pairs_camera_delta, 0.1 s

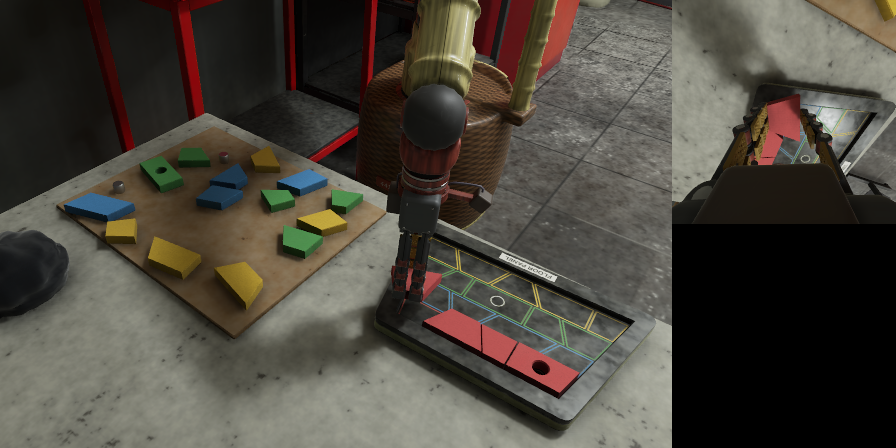R 117 80 876, -2 77 64, 23 -61 76, 50. Base. Camera 709, 2 -77 -64

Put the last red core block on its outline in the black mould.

position x=+8 y=+6 z=+0 rotation rx=-0.6 ry=+7.2 rz=+6.3 grip=-6 | base forward=+0 left=+0 turn_left=+0.0
